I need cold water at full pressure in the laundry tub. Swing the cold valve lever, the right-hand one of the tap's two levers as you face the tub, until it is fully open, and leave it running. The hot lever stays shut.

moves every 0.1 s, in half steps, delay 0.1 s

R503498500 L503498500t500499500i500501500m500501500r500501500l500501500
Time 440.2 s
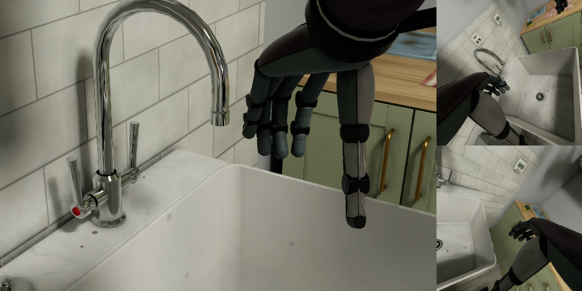C525 R599570453500600500472500596114t515476637i521609641m504609641r487610636l472611618e690498386 L526567382500600500528500404114t515524637i521391641m504391641r487390636l472389618e599499297

L505504509502502504500t500489502i500512500m500512500r500512500l501510503
L509512527508504509500
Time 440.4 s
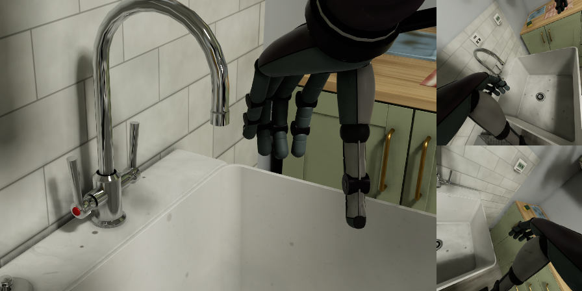C525 R599570453500600500472500596114t515476637i521609641m504609641r487610636l472611618e690498386 L526568383500600500528500404112t515521638i521394641m504394641r487393636l472392619e599499298

L515524549513506515500t500490501i500512500m500512500r500512500l500508501
L519534570518508522500t500495500i500505500m500505500r500505500l500505500
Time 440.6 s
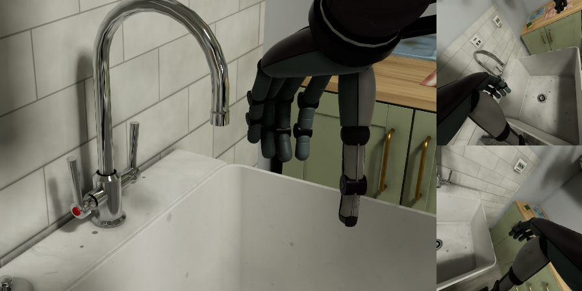C525 R599570453500600500472500596114t515476637i521609641m504609641r487610636l472611618e690498386 L526570387495600504526505404095t515513639i521403641m504403640r487402636l473399621e599499298

L522544588523508526500t500494501i500502500m500501500
L523550601526506528500t500499500m500501500
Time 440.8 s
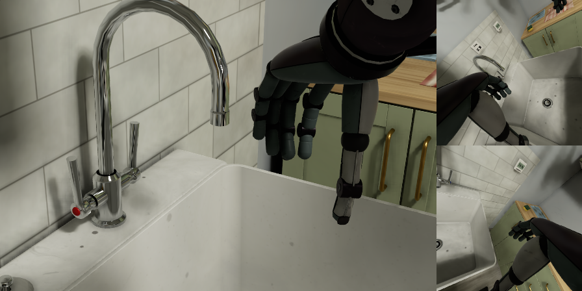C525 R599570453500600500472500596114t515476637i521609641m504609641r487610636l472611618e690498386 L527574395488599510523513403090t515510639i521405641m504405641r488405636l473402621e598499299

L522554608529504528500
L521556610530502526500
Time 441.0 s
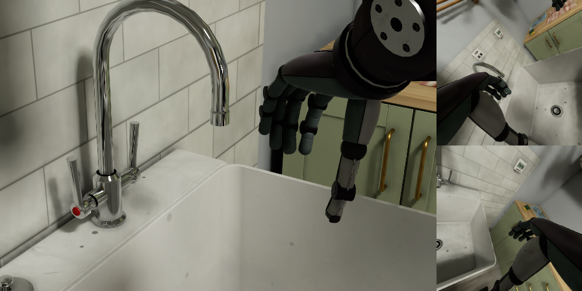C525 R599570453500600500472500596114t515476637i521609641m504609641r487610636l472611618e690498386 L528578405479596518520522405090t515510640i521405641m504405641r488405636l473402621e596498303

L521558610533502523500
L521558610532500520500
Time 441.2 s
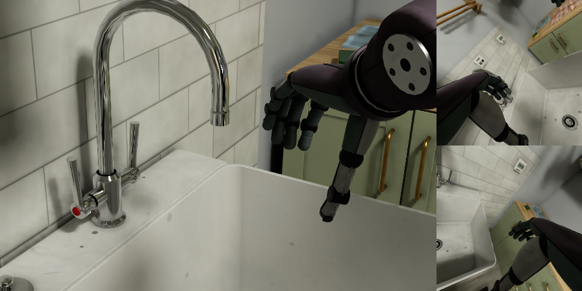C525 R599570453500600500472500596114t515476637i521609641m504609641r487610636l472611618e690498386 L529583416473592527517533407090t515510639i521405641m504406641r488405636l473402621e593496311

L522560611535498517500
L524562610536494515500
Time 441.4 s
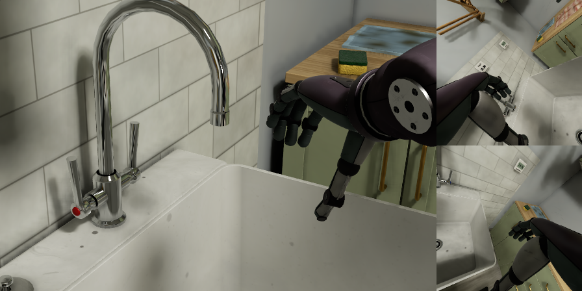C525 R599570454500600500472500596114t515476637i521609641m504609641r487610636l472611618e690498386 L530589427467587536515543411090t515510639i521405641m504406641r488405636l473402621e587496320

L525562608537490514500
L526562606537488514500
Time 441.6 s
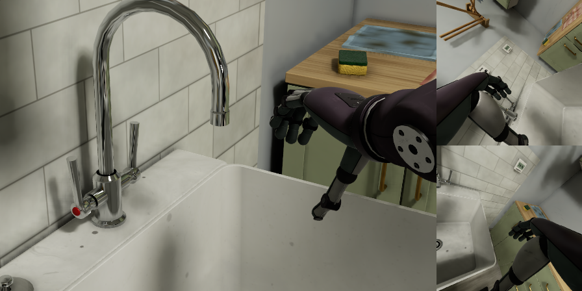C525 R599570454500600500472500596114t515476637i521609641m504609641r487610636l472611618e690498386 L532594437463581545515553417090t515510639i521405641m504406641r488405636l473402621e578498330

L525560608539486512500
L521560610537486511500
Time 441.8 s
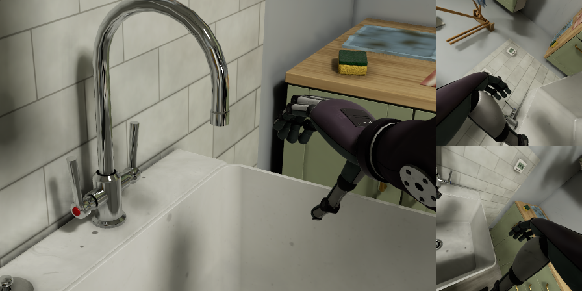C525 R599570454500600500472500596114t515476637i521609641m504609641r487610636l472611618e690498386 L533600448457574552516563424090t515510639i521405641m504406641r488405636l473402621e569503342

L517558612535484510500
L506556613534480509500
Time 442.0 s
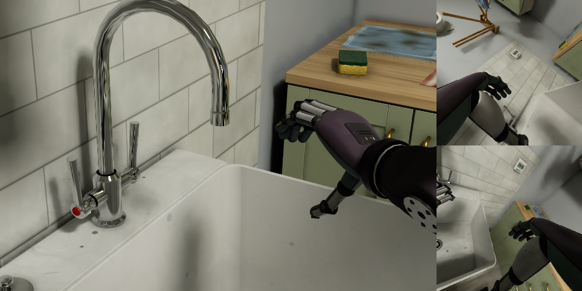C525 R599570454500600500472500596114t515476637i521609641m504609641r487610636l472611618e690498386 L534605458453567558518571432090t515510639i521405641m504406641r488405636l473402621e562511356

L491550612532476505500
L471544609527474501500
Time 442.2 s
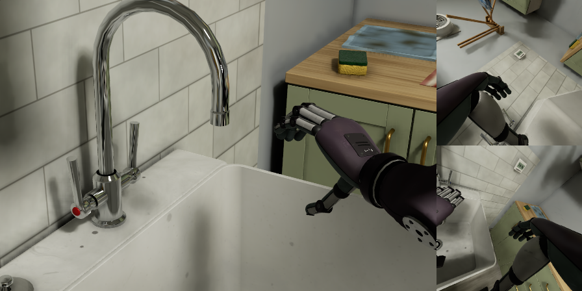C525 R599570454500600500472500596114t515476637i521609641m504609641r487610636l472611618e690498386 L533609469447560560521578441090t515510639i521405641m504406641r488405636l473402621e557521369

L447530598520472498500
L422516584515470494500
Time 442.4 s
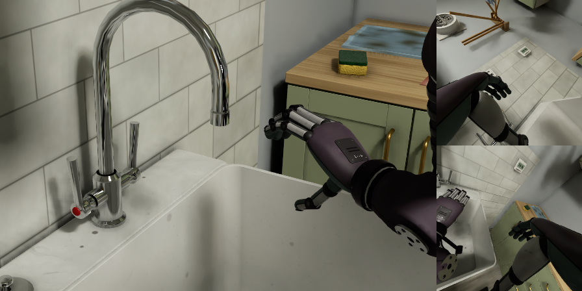C525 R599570454500600500472500596114t515476637i521609641m504609641r487610636l472611618e690498386 L529613478442556560526582448090t515510639i521405641m504406641r488405636l473402621e555530378

L404502565512470491500
L396494549510470490500e485548526
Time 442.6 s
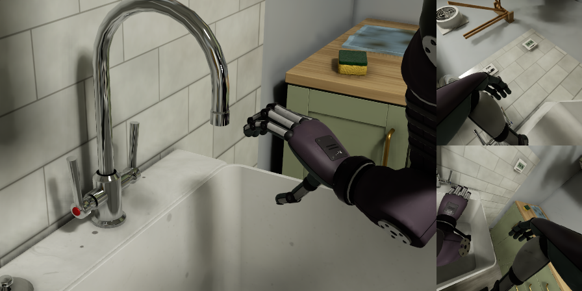C525 R599570454500600500472500596114t515476637i521609641m504609641r487610636l472611618e690498386 L520614485438555556533583454090t515510639i521405641m504406641r488405636l473402621e554535382

L395488537507472491500e485540516
L398486530506474489500e487536513
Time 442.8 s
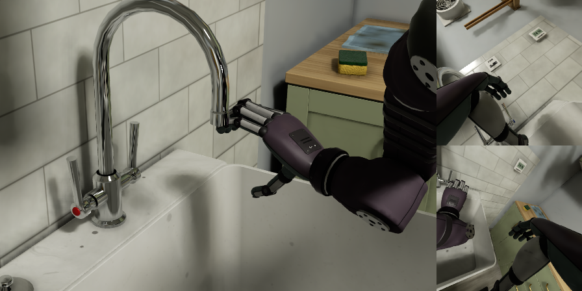C525 R599570453500600500472500596114t515476637i521609641m504609641r487610636l472611618e690497386 L510614488435556552539583460090t515510639i521405641m504406641r488405636l473402621e553539384

L409484523505476491500e491530511
L425486515505480491500
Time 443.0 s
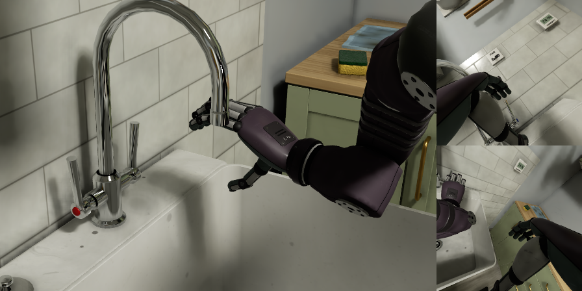C525 R599570454500600500472500596114t515476637i521609641m504609641r487610636l472611618e690498386 L501613490433557547545582464090t515510639i521405641m504406641r488405636l473402621e552542385

L451488510502488494500
L476492504
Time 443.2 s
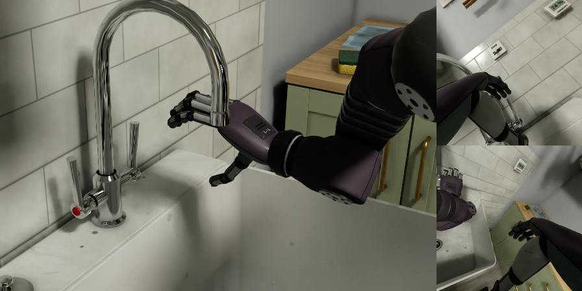C525 R599570454500600500472500596114t515476637i521609641m504609641r487610636l472611618e690498386 L496612491432558545548581467090t515510639i521405641m504406641r488405636l473402621e552543385

L494494501500498500500
hold
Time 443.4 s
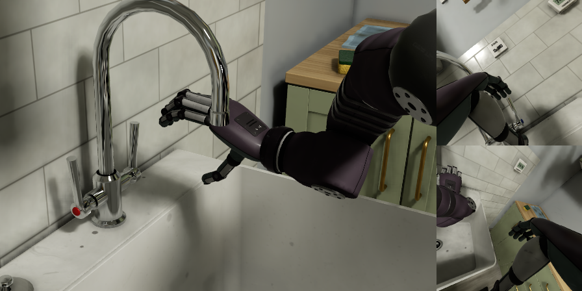C525 R599570453500600500472500596114t515476637i521609641m504609641r487610636l472611618e690498386 L494612491432559544549581468090t515510639i521405641m504406641r488405636l473402621e552544386

hold
hold
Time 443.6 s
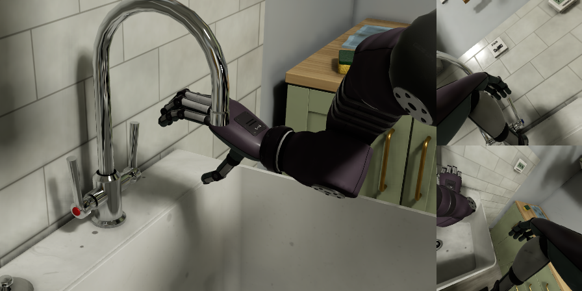C525 R599570453500600500472500596114t515476637i521609641m504609641r487610636l472611618e690498386 L494612491432559544549581468090t515510639i521405641m504406641r488405636l473402621e552544386

hold
L504494498
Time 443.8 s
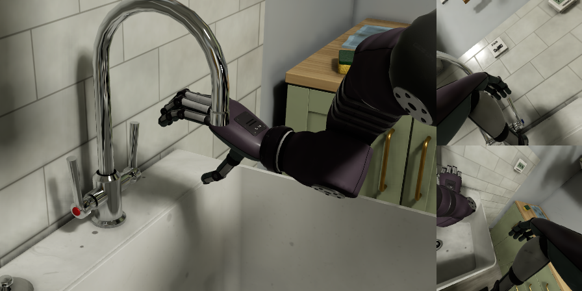C525 R599570453500600500472500596114t515476637i521609641m504609641r487610636l472611618e690498386 L494612491432559544549581468090t515510639i521405641m504406641r488405636l473402621e552544386

L505494496
hold
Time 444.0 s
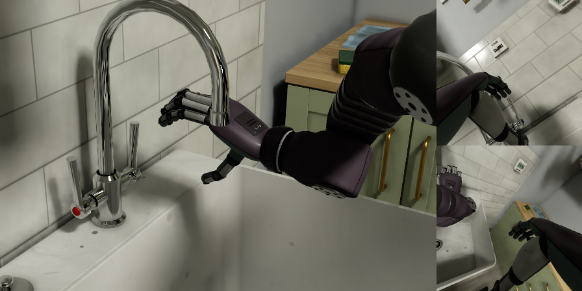C525 R599570454500600500472500596114t515476637i521609641m504609641r487610636l472611618e690498386 L494611491432559544549581468090t515510639i521405641m504406641r488405636l473402621e552544386

L504496498
hold
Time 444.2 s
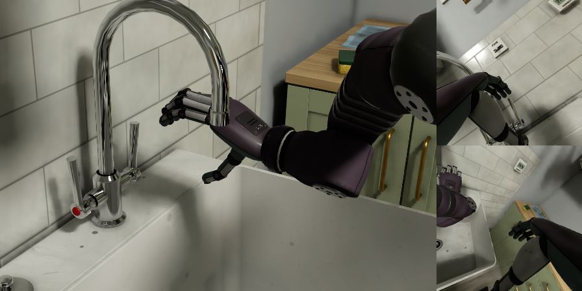C525 R599570453500600500472500596114t515476637i521609641m504609641r487610636l472611618e690498386 L495611491432559544549581468090t515510639i521405641m504406641r488405636l473402621e552543386

hold
L485494509
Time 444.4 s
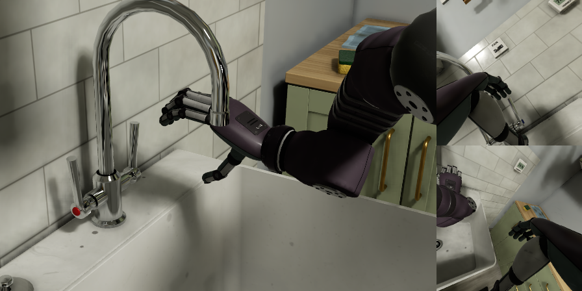C525 R599570454500600500472500596114t515476637i521609641m504609641r487610636l472611618e690498386 L495611491432559544549581468090t515510639i521405641m504406641r488405636l473402621e552543386

L465492519
L446494527
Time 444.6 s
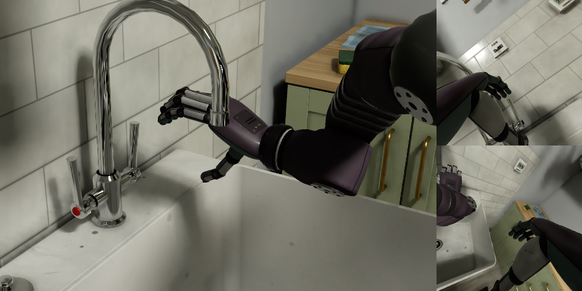C525 R599570453500600500472500596114t515476637i521609641m504609641r487610636l472611618e690498386 L493611492432559544549581468090t515510639i521405641m504406641r488405636l473402621e552544386

L437498532
L439504533
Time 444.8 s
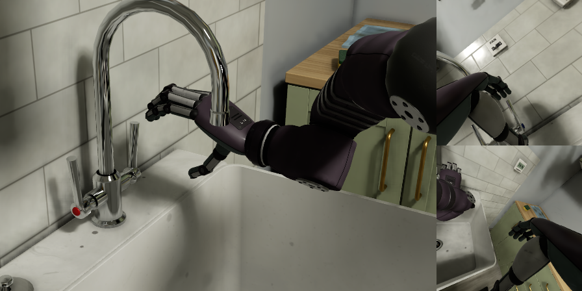C525 R599570454500600500472500596114t515476637i521609641m504609641r487610636l472611618e690498386 L486611496432559544549581468090t515510639i521405641m504406641r488405636l473402621e551548388

L445512531
L462526519
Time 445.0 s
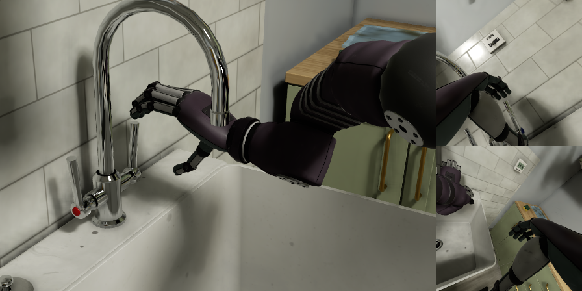C525 R599570454500600500472500596114t515476637i521609641m504609641r487610636l472611618e690497386 L481612499432559544550581468090t515510639i521405641m504406641r488405636l473402621e551552390

L481536508
L505538496502498501500
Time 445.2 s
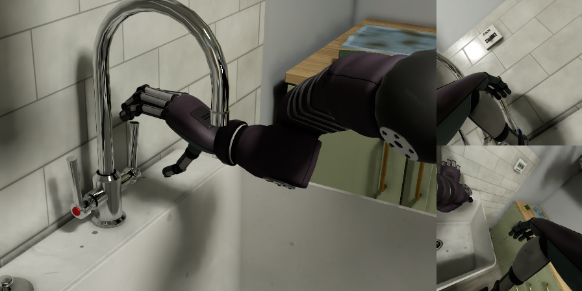C525 R599570454500600500472500596114t515476637i521609641m504609641r487610636l472611618e690497386 L478615500432559544550581468090t515510639i521405641m504406641r488405636l473402621e551556391

L523532487502496501500
L538520481500494500500
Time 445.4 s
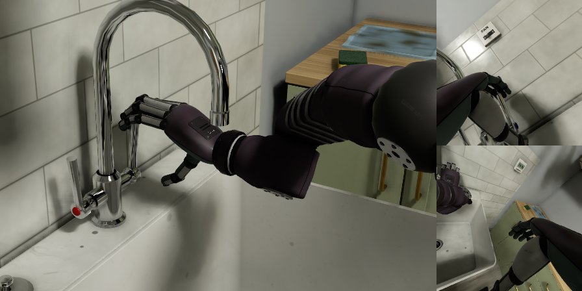C525 R599570454500600500472500596114t515476637i521609641m504609641r487610636l472611618e690497386 L479619499431559543550581469091t515510639i521405641m504404641r487404636l473402621e551557392

L547516478500492500500
L554516479500488500500m499505500
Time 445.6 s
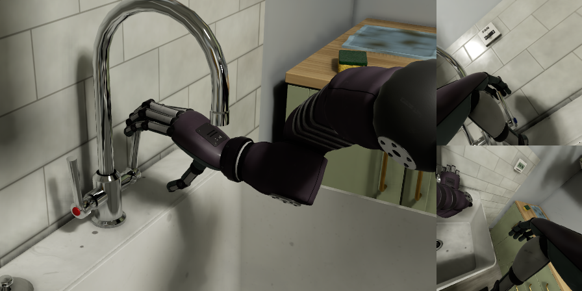C525 R599570454500600500472500596114t515476637i521609641m504609641r487610636l472611618e690497386 L481619498431559542550581469092t515510639i521405641m505401640r487403636l473402621e551557392

L556520477500488500500m499506500r501503500
L553526481500488500500m499507500r501505500
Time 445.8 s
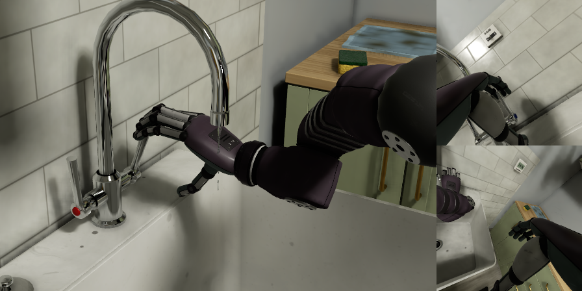C525 R599570453500600500472500596114t515476637i521609641m504609641r487610636l472611618e690497386 L486621496429558540551581471092t515510639i521405641m505401640r486401636l473402621e552556392

L549534480500490500500m499507500r502506500
L543542480500492500500m499508500r502507500e504522511
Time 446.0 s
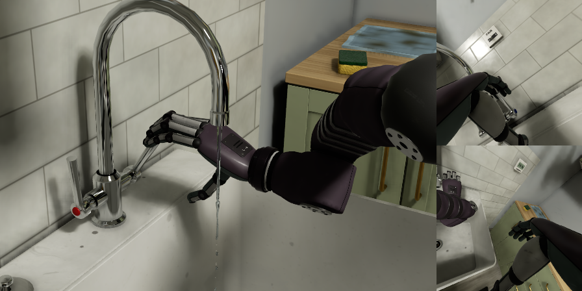C525 R599570453500600500472500596114t515476637i521609641m504609641r487610636l472611618e690497386 L490624494428558537552581474092t515510639i521405641m505402641r486401636l473402621e553556394

L538548484m498508500r503507500
L528550486r503508500
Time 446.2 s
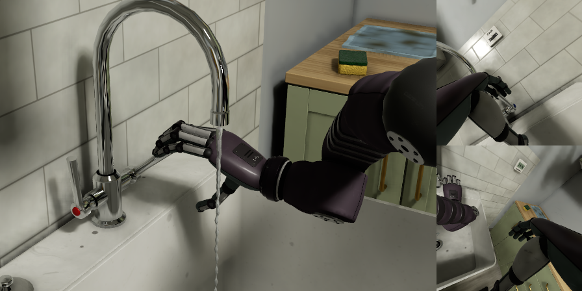C525 R599570453500600500472500596114t515476637i521609641m504609641r487610636l472611618e690497386 L493627492427558536552581475091t515510639i521405641m505403641r486402636l473402621e553558395

L523548490m498508499
L516548492m498508499r503507500
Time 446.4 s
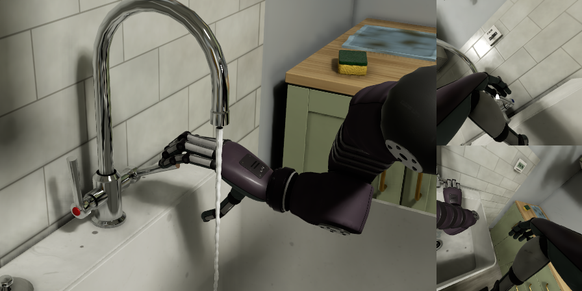C525 R599570453500600500472500596114t515476637i521609641m504609641r487610636l472611618e690497386 L495631492427558536552582475091t515510639i521405641m505404641r486403636l473402621e554560395

L511542496500500497500r503507500
L508530496m497507499r504507500
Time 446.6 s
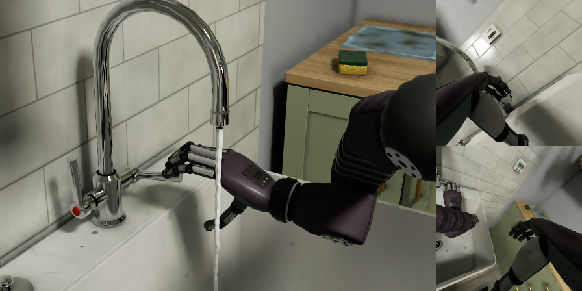C525 R599570453500600500472500596114t515476637i521609641m504609641r487610636l472611618e690498386 L495634491426558536552582475090t515510639i521405641m505405640r486403636l473402621e554561396

L507522498r504509500
Lm497509500
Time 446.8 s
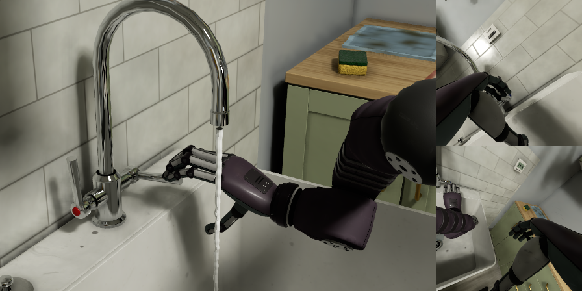C525 R599570453500600500472500596114t515476637i521609641m504609641r487610636l472611618e690497386 L496635491426557536551582475091t515510639i521405641m505403640r486400635l473402621e554563397

Lr505512501
Lm497510500r505514501
